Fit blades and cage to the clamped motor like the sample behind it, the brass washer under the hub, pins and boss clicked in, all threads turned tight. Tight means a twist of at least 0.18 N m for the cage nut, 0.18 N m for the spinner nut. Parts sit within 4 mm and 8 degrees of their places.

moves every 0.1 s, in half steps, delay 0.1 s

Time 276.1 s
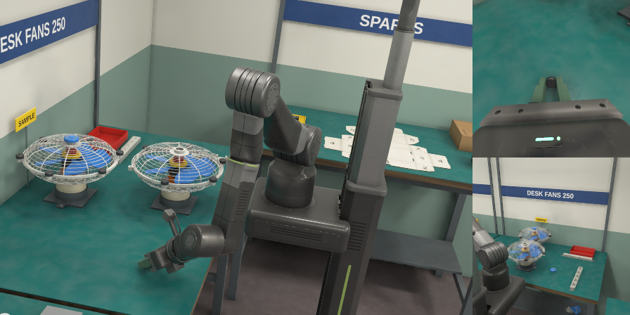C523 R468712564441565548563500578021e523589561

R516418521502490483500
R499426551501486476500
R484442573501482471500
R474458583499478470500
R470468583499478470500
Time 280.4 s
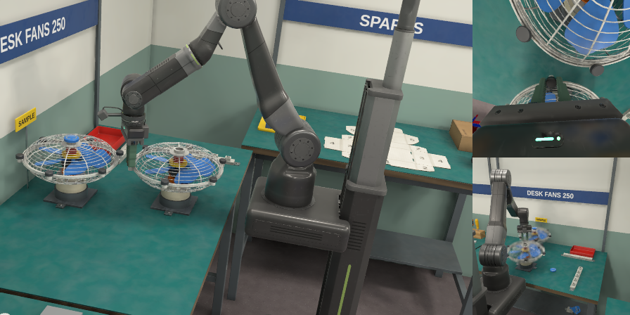C523 R444681642499600500466500594021e508556634

R503518499
R503510499
R503504499
hold
R503502499
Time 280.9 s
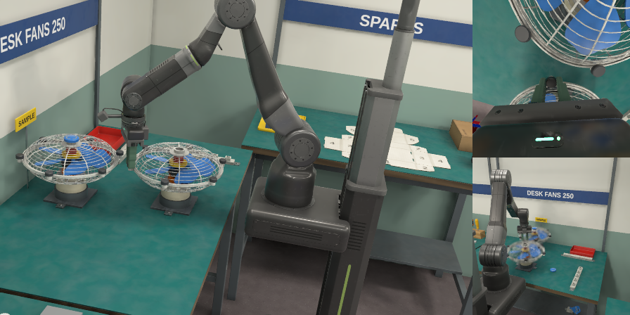C523 R444682642500600500466500594021e508556634

hold
hold
R503500499
R503498499
R503496499
hold
hold
R503496499500500500510
R503496499500500500509
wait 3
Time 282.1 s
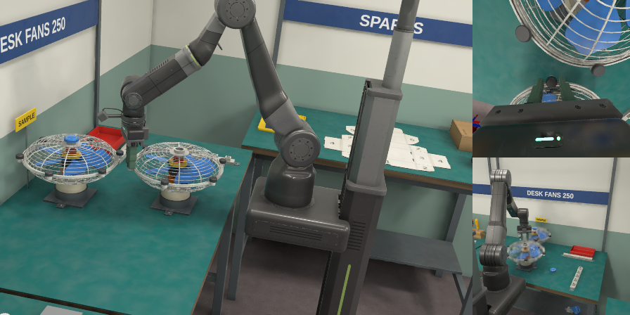C523 R444681642500600500466500594031e508556634

R502500501
hold
hold
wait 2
R504472504500498500500
R509446513500496500500
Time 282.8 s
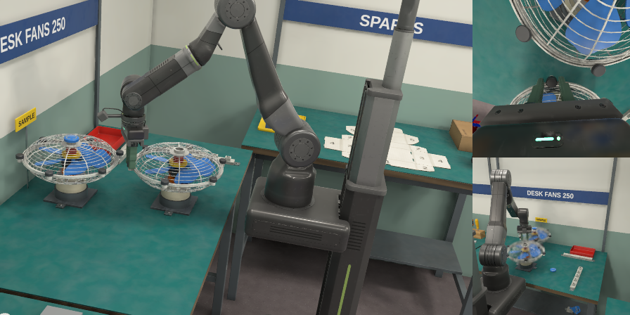C523 R444681642500600500465500594030e508556634

R526438537500492500500
R540446562500486500500
R549458580500482500500
R552470588500482500530
R555478592500482500500
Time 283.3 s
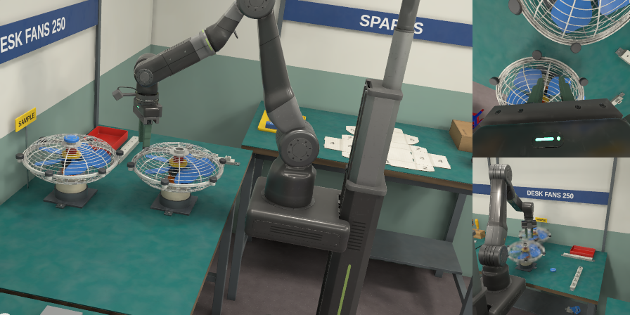C523 R453667657500600500455500589030e520549640

R556482590500482500500
R556482590502482501500
R556482590503480499500
R556482590503480499500
R556486590501482498500
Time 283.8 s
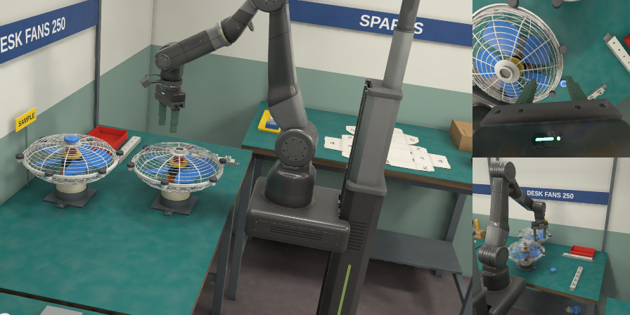C523 R467662681499600499440500580060e531545649

R555500587500482500500
R550518583502482501500
R540550569503486499500
R531578551501488498500
R521596535501490498500
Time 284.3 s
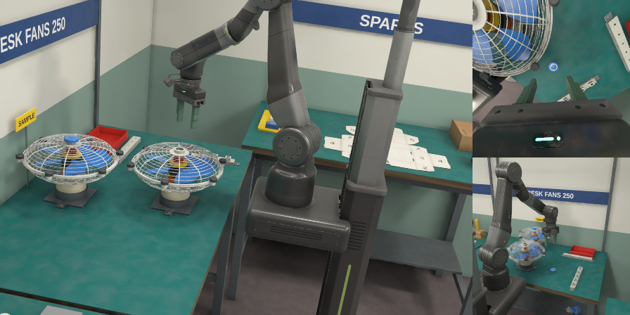C523 R480668702500600499428500570060e533546657

R513602522502492501500
R509604513502492501500
R508602506502494501500
R504586502500496500500
R503562499500496500500
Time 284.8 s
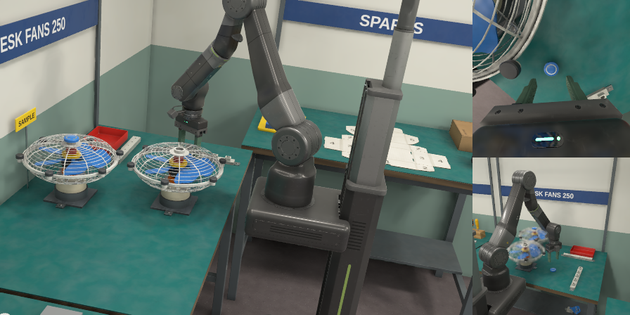C523 R483696707500600499423500564060e515556670

R500532500
hold
R501498498
hold
hold
hold
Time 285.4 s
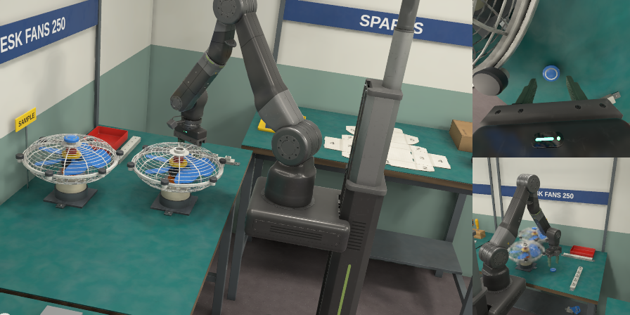C523 R483702708500600499422500563060e508561674

hold
R502498496
hold
R501498498
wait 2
R503518499
R503538499
R503548499
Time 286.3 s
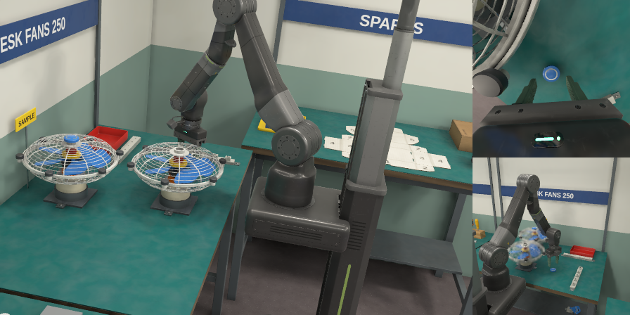C523 R483704707500600500422500563060e507562674

R501546498
R501538498
R503526499
R503512499
hold
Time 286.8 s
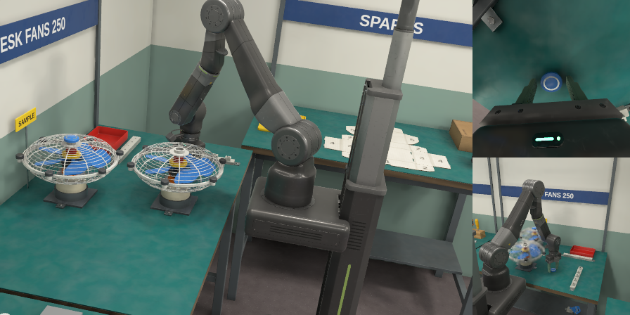C523 R483715707500600499422500563060e500570679

hold
R501498498500500500460
R501498498500500500460
R501498498500500500460
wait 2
R503498499502500501460
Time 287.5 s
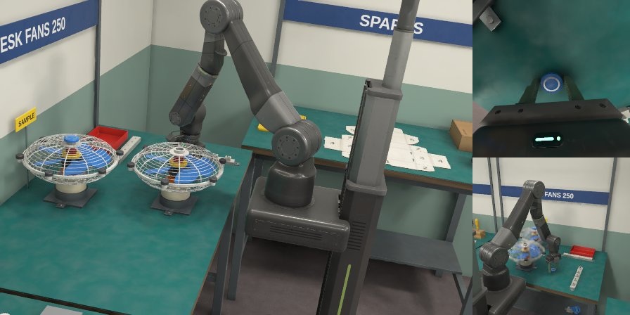C523 R483715707500600499422500563043e499570679

R503498499502500501490
R501498498500500500490
R501498498500500500490
hold
hold
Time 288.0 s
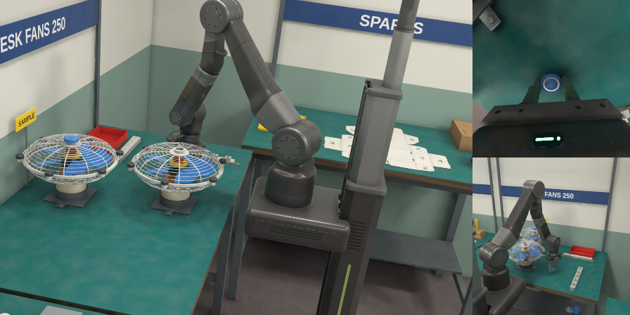C523 R483715707500600500422500563042e499570679

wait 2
R501472498
R501440498
R503414495
R502404492
R501398489
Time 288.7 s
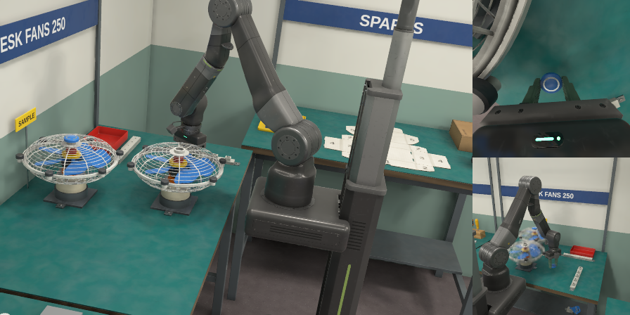C523 R483704707499600500422500563042e507562674

R499398484
R499400475
R499404466
R498414450
R495426433
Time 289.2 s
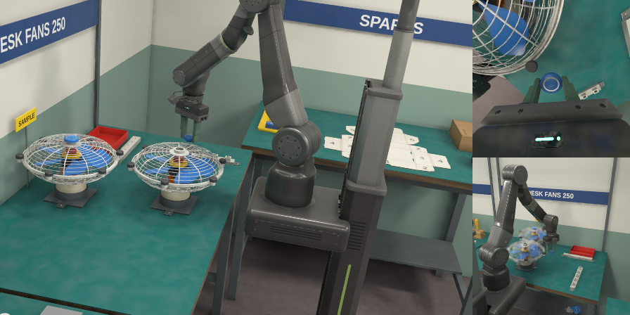C523 R482677702500600500422499563042e527548661

R493446416
R492466404
R492482400
R493490398
R493496398
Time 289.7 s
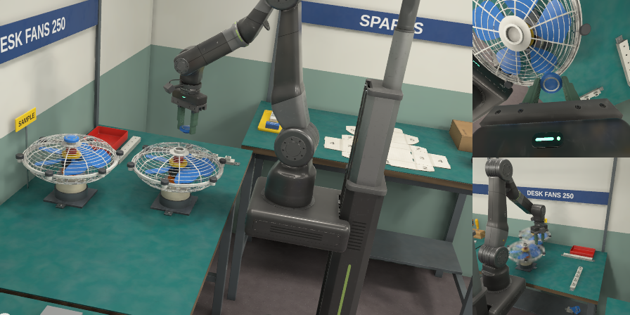C523 R480664679500600501422499563042e541543647

R492502400
R493504416
R495506437
R499504466
hold
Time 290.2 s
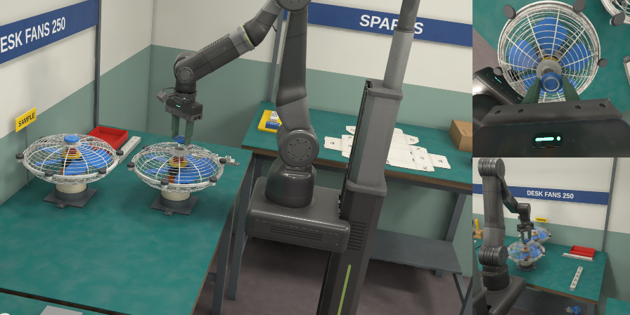C523 R478664656500600501422499563042e544542641

R500500500
hold
hold
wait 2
R499502502
hold
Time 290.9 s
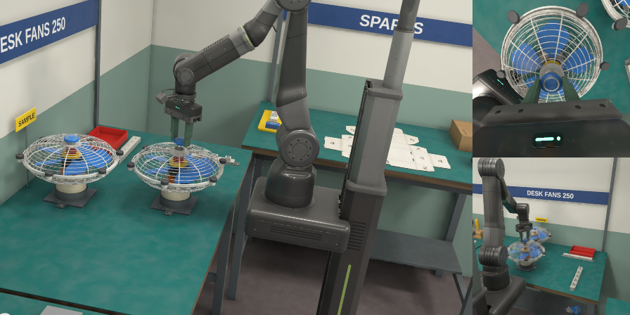C523 R478664655500600500422500563042e544542641

hold
hold
hold
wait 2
R503510499
R501522498
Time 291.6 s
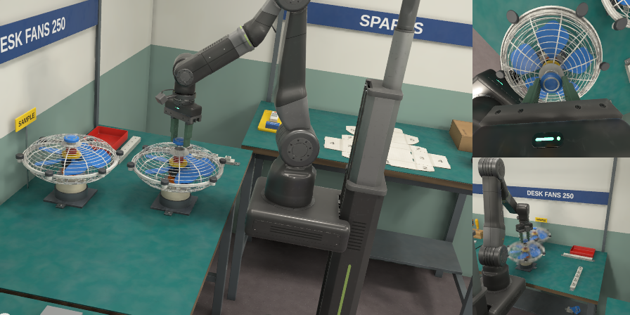C523 R478665655500600500422500563042e544542641

R500524500
R500518500
R502510501
hold
hold
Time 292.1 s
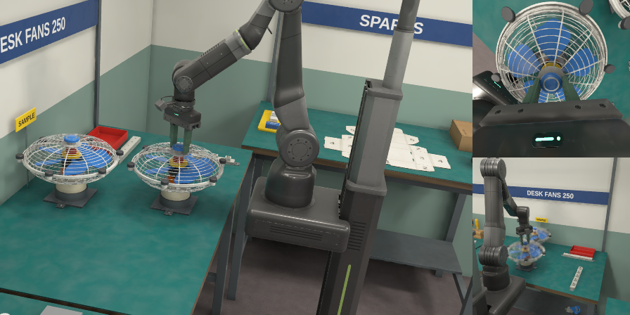C523 R478670655500600500422500563042e539543641

hold
R500506500
R500514500
R503522499
R502524501
R502514501
R502504501
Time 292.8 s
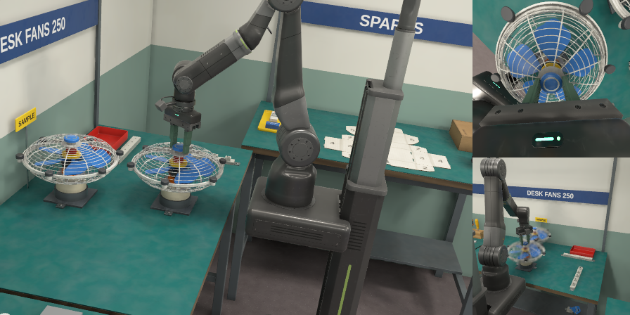C523 R478670655499600500422500563042e538543641

R503502499
hold
hold
R502496501
R502494501
R501494498
